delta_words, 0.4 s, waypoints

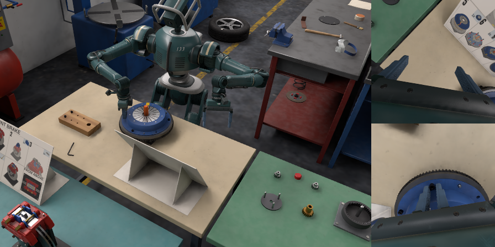R -275 1188 1501, -1 100 0, 1 0 100, 15. L 204 1059 1293, 0 91 -42, -100 0 -1, 110. Base. Camera 1277, 3 63 77, 100 -5 0

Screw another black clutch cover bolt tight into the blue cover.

R left 17 near 3 tipaway 0 close 1 L away 1 B500500500
